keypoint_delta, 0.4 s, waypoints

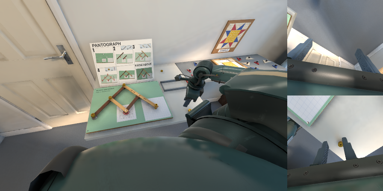R 237 442 341, -1 100 0, 35 0 94, 36. L -531 199 24, 0 100 0, -82 0 -57, 110. Base. Head -35 49. Camera 529, 0 75 66, 100 0 0

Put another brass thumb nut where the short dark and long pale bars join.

R546527493518501501487501498 L500500500500501500500501500 B499500500
